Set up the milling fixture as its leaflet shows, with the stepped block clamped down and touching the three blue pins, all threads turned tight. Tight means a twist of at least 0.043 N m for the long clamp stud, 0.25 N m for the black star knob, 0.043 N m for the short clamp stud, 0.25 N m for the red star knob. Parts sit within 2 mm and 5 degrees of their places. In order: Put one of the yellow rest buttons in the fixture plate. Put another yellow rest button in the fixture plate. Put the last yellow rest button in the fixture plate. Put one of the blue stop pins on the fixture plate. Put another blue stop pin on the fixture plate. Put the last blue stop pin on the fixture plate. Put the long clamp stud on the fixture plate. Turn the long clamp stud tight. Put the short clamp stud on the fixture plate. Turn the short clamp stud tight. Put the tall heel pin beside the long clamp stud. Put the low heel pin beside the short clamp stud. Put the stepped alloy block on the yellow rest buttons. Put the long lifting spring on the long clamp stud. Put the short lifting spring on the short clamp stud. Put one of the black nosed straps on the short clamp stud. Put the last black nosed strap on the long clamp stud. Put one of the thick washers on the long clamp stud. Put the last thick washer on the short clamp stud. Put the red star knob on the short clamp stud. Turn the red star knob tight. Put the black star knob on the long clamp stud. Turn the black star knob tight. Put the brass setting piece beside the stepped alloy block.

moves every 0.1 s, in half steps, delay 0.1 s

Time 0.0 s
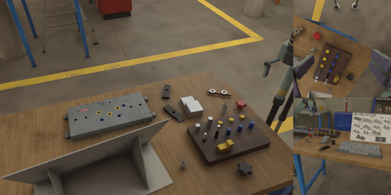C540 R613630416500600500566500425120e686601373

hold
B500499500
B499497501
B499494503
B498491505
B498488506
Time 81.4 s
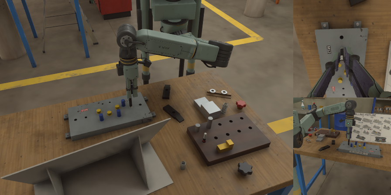C540 R479656441500600500528500404015e565621455

hold
R499500503500482500500
R499500503500448500500
R497500503500416500500
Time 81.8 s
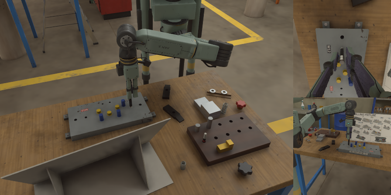C540 R479656442500600500536500407019e565620455

R498500505500392500500
R495500504500380500500
R495500502500378500500
R494500501500374500500e498462516
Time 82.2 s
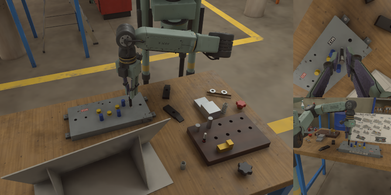C540 R478656442500600500591500458019e566613458

R494500501500376500500e498476510
R493500499500376500500e496496500
R493500499500374500500e496496500
R494500496500378500500e496504495
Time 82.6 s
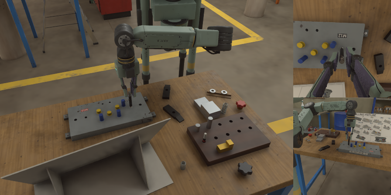C540 R477656442500600500590500543019e565608460

R496500495498376501500e497502497
R495500494498374501500e497502497
R498500495500378500500e497504497
R499498494500376500500e498498501
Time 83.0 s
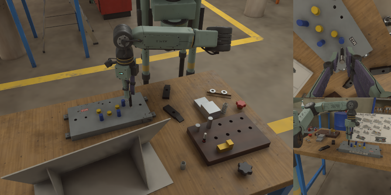C540 R476656441500600500524500597019e564608459

R501500493500376500500e501506497
R504500494500378500500e502494504
R504500494500374500500e503500501
R505500496500374500500e504496505
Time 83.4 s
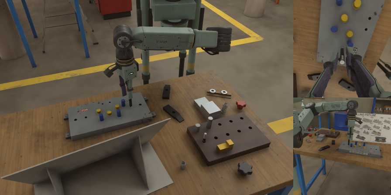C540 R476656440500600500441500581019e564608459

R505500496500374500500e504504500
R507500497500376500500e506506499
R506500499500378500500e507502501
R507500501500378500500e507504501
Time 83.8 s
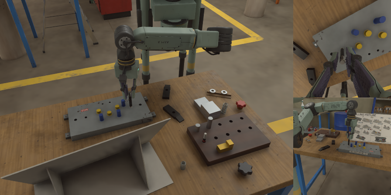C540 R478656439500600500400500504019e564608459

R506500504500376500500e505494506
R506500504500374500500e506498504
R504500505500378500500e503488507
R504500505500388500500
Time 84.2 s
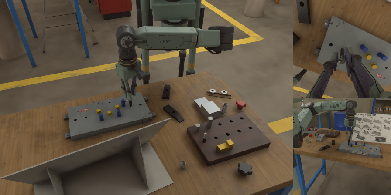C540 R479656440500600500432500426019e566608460

R504500505500406500500e503472516
R502500504500440500481e500492504
R500500500502472499500
R500500500
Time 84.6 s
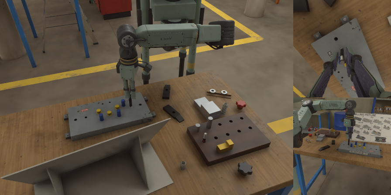C540 R479656441500600500483500401017e567604463

R500500500500500500500
hold
hold
hold
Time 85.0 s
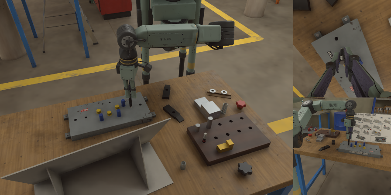C540 R479656441500600500484500401011e567604462

hold
R499500498500518500500
R498500496500550500500
R498500495500586500500e495540478
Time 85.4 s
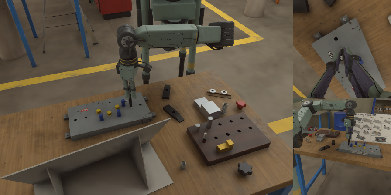C540 R479656441500600500475500403010e566605462

R496500495500606500500
R494500496501618502500
R494500496501624502500
R493500499500622500500e492522488
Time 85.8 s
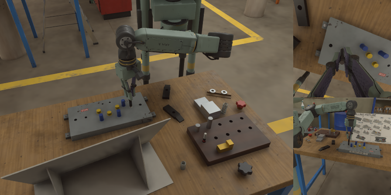C540 R478656439500600500415500447010e565613458

R494500501500624500500
R492500501500624500500e495498498
R493500503501624502500e497502497
R495500504501624502500e499492503
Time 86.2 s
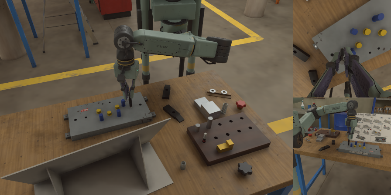C540 R477656439500600500405501532010e563617455

R496500506500624500500
R497500508500624500500e498496501
R499500507502624499500e497500499
R501500508502626499500e502492504
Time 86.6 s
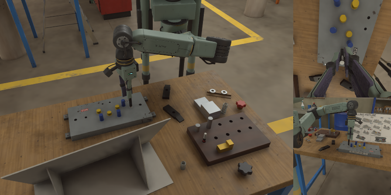C540 R476656440500600499464500593010e563617455

R503500507502626499500e499506498
R503500507500624500500e503496503
R505500506500622500500e502504499
R506500504500622500500e505498502
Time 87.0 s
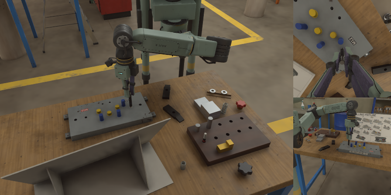C540 R476656442500600500550500587010e563616455

R508500503499624498500e504504500
R507500501499622498500e506496504
R509500500499622498500e504506500
R508500499500624500500e506496504
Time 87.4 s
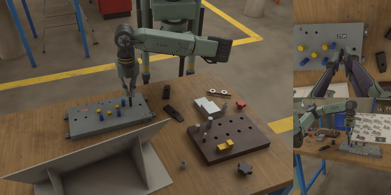C540 R477656443500600500598500518010e564617456

R507500497500626500500e506496504
R506500495499622498500e504494505
R506500493499624498500e500514496
R504500494500610500500
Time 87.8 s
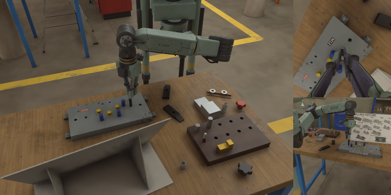C540 R479656442500600500576500435010e565616456

R502500495500592500500
R500500496500560500500
R501500497500528500500
hold
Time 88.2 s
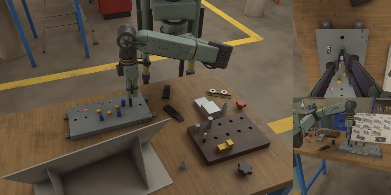C540 R479656442500600500529500404010e564622454

hold
R500500500500500500510
R500500500500500500508
hold
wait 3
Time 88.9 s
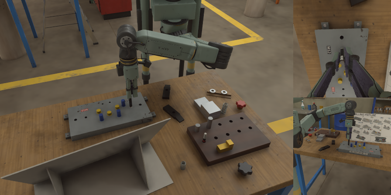C540 R479656441500600500528500404013e564622454

hold
hold
R500500500500494500500
R498500501500466500500
R497498503500432500500
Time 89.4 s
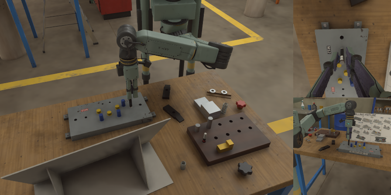C540 R479656441500600500529500404019e564622454

R495498504500402500500
R496500506500386500500
R495500504498378501500e505448522
R495500502500374500500
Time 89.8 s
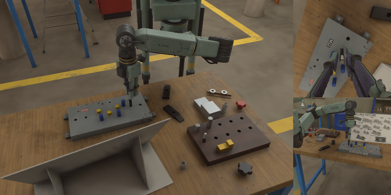C540 R478656442500600500579500439019e565616456

R494500501500376500500e498462516
R493500499500376500500e497480508
R493500499500376500500e496498500
R494500496498376501500e496498500
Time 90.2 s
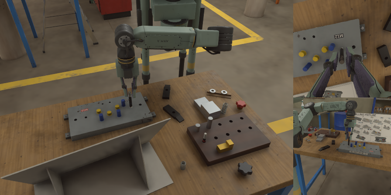C540 R477656442501600500597499523019e565608460

R494500496498378501500e497504497
R496498495500374500500e497500497
R498500495501376502500e498504496
R499500492500376500500e498504496
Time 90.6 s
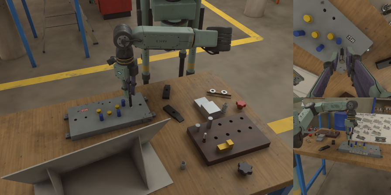C540 R476656442500600500545500589019e564608459

R501500493500378500500e500500500
R501500493500378500500e499504498
R504500494500376500500e502494504
R504500494500374500500e503502501
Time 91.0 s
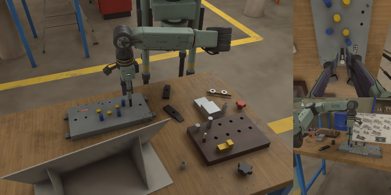C540 R476656440500600500460500592019e564608459

R505500496500376500500e504496505
R505500498500378500500e504504500
R506500499499376498500e504502500
R507500501499376498500e505500502
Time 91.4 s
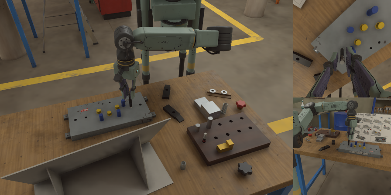C540 R477656439500600500404500527019e564608459

R507500501500376500500e507506501
R506500504500376500500e509498505
R504500505500376500500e508500503
R504500505500378500500e505490506
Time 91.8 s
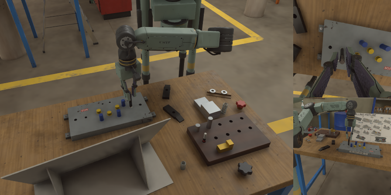C540 R479656440500600500417500444019e566609460

R504500505500398500500
R503500503500422500481
R501500502500456500500
hold
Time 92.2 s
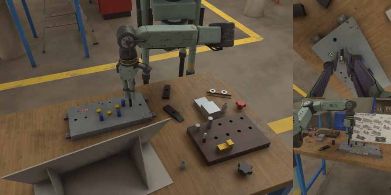C540 R479656441500600500476500403019e567604462

hold
R500500500500500500500
hold
R500500500500506500500
